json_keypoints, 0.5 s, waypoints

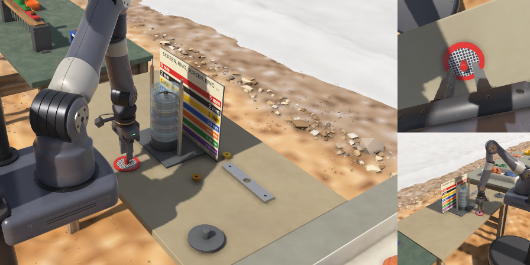R 347 225 48, 0 1 -100, 0 100 1, 34. Base. Camera -264 -970 975, 52 67 -53, 81 -58 5
{"arm": {"points": [346.8, 224.7, 168.3, 347.4, 198.3, 48.2, 347.3, 252.4, 48.5]}, "base": [0.0, 0.0, 0.000]}

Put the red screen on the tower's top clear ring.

{"arm": {"points": [347.2, 224.5, 141.1, 347.8, 198.2, 20.9, 347.7, 252.3, 21.2]}}
